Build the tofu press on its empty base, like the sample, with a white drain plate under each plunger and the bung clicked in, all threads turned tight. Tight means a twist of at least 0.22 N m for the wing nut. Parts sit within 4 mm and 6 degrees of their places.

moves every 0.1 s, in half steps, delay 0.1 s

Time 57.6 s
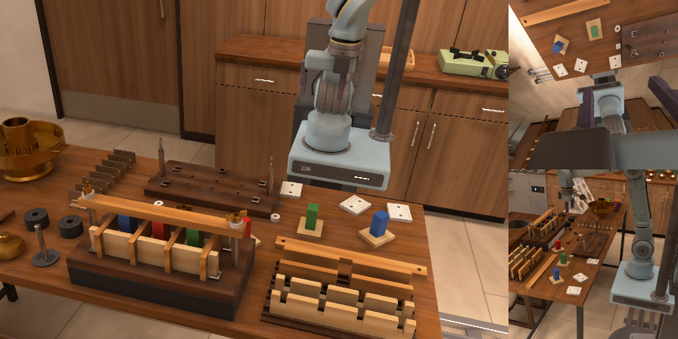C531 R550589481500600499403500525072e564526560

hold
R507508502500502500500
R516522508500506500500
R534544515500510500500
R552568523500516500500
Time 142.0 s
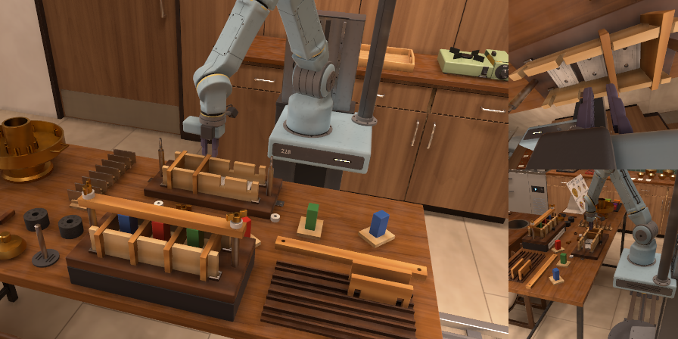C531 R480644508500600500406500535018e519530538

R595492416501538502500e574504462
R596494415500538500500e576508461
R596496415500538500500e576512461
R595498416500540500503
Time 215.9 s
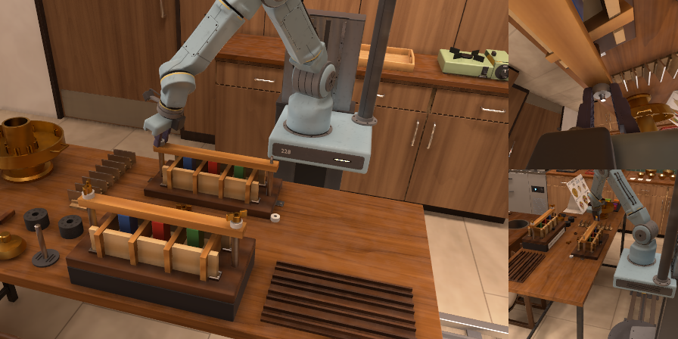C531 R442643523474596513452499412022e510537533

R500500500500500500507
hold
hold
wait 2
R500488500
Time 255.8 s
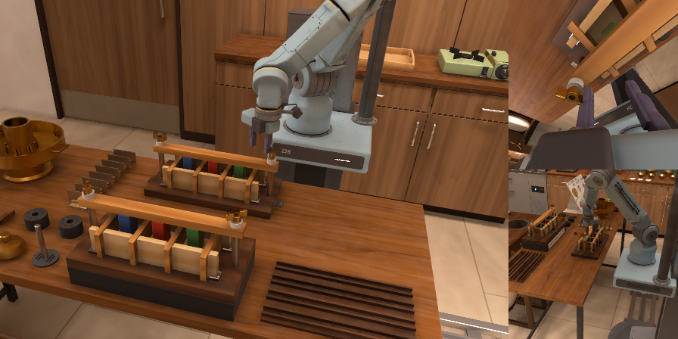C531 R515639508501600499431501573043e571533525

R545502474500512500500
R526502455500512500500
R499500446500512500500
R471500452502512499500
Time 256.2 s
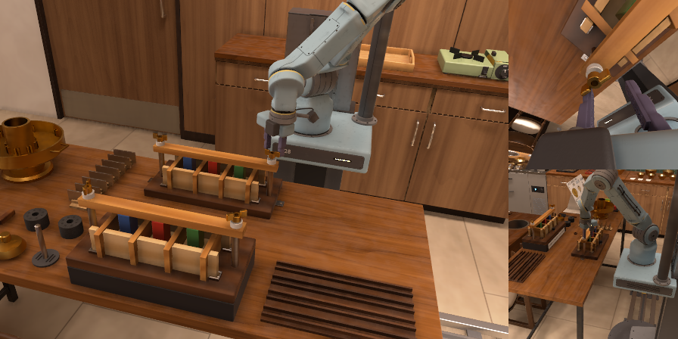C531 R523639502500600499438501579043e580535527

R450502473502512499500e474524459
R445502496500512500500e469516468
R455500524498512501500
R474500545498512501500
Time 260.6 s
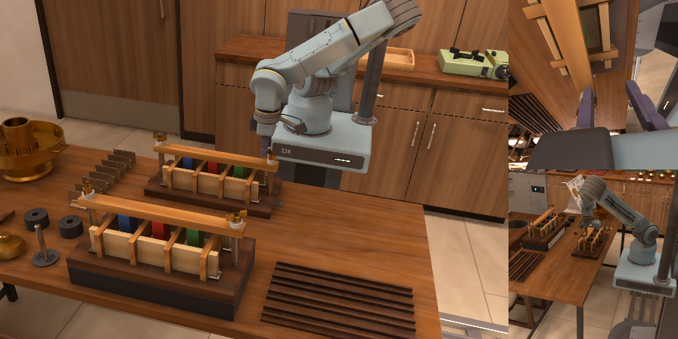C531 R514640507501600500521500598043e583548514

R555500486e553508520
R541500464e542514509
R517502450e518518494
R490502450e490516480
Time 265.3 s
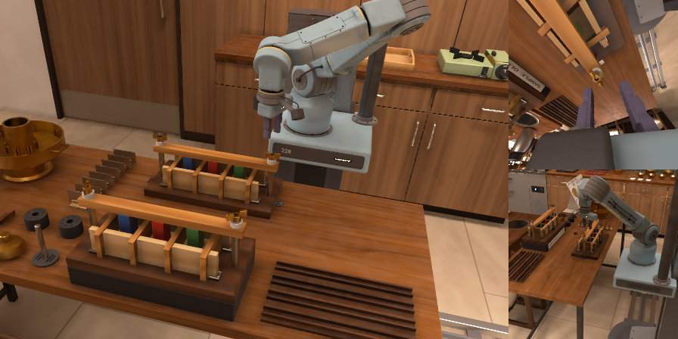C531 R513625504501600500555500584037e589547518

R448476564503426500506
R446476568500422500500
R446478565500422500507
R446478568500420500500
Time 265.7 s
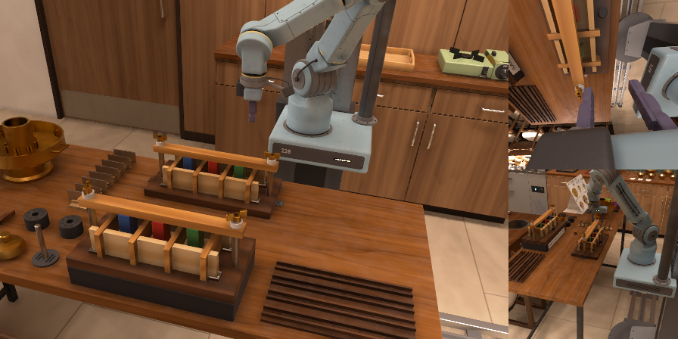C531 R502620517501600500502500600049e574531529

R446478568501420502506e426446578
R446476568501420502500e432456576
R445476566502420499506e433464578
R446478568502422499500e439472576
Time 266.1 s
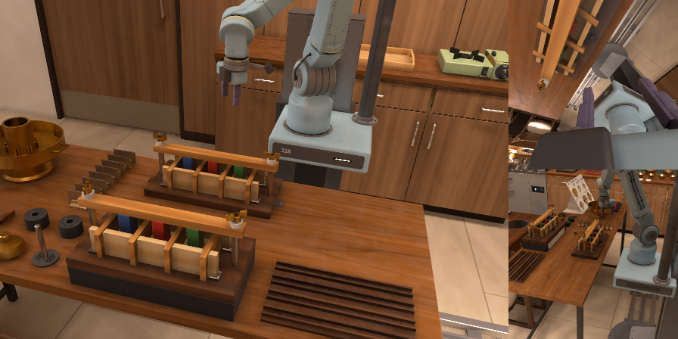C531 R490615532500600500444500583061e557519547

R448480567500424500505e449480568
R452480559500430500500e460486553
R458482551500438500500e470492537
R470488537500454500500e480496523
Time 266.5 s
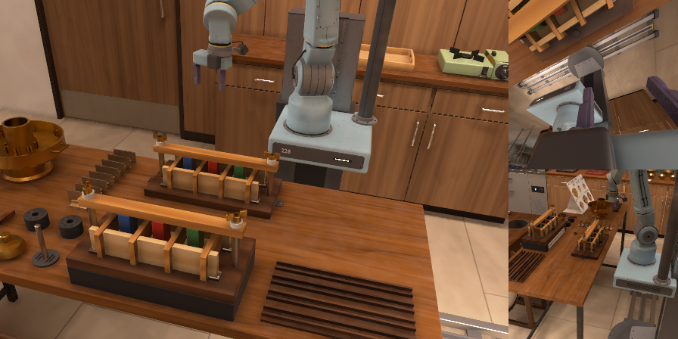C531 R479611546500600500409500541070e545514561

R481494522500474500500
R492496509501488502500
hold
hold
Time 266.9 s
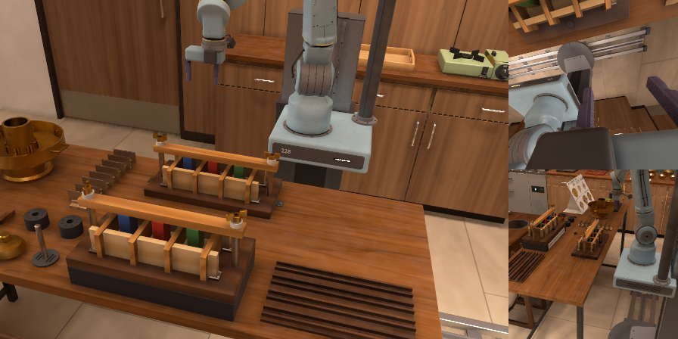C531 R476609550500600500403500524070e542513565

hold
hold
hold
hold
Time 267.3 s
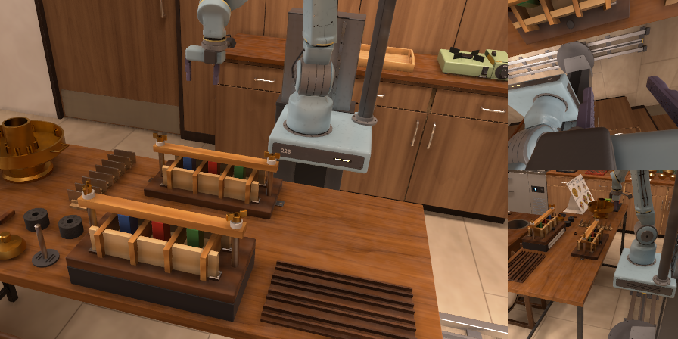C531 R476609550500600500403500524070e542513565

hold
hold
hold
hold
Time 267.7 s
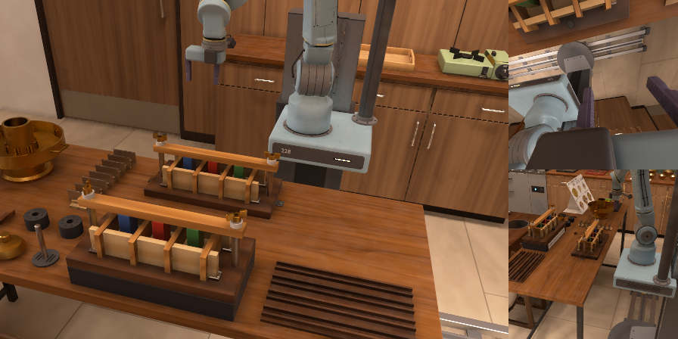C531 R476609550500600500403500524070e542513565

done
